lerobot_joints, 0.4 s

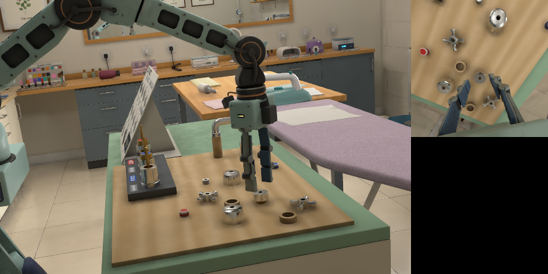R joints 26 55 21 66 -19 62 -136, 643 -160 71, 1 0 -100, 75 66 0, 55. Torso joints 378. Base. Camera 365 -1171 436, 16 96 -24, 98 -19 -10
{"j1.pos": 25.6, "j2.pos": 54.7, "j3.pos": 20.7, "j4.pos": 66.0, "j5.pos": -19.3, "j6.pos": 61.8, "j7.pos": -135.6, "grip.pos": 40, "t1.pos": 377.5, "forward.pos": 0.0, "left.pos": 0.0, "turn_left.pos": 0.0}

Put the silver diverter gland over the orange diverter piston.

{"j1.pos": 25.3, "j2.pos": 56.1, "j3.pos": 20.4, "j4.pos": 66.3, "j5.pos": -19.6, "j6.pos": 60.2, "j7.pos": -135.2, "grip.pos": 40, "t1.pos": 377.5, "forward.pos": -0.1, "left.pos": 0.2, "turn_left.pos": 0.0}
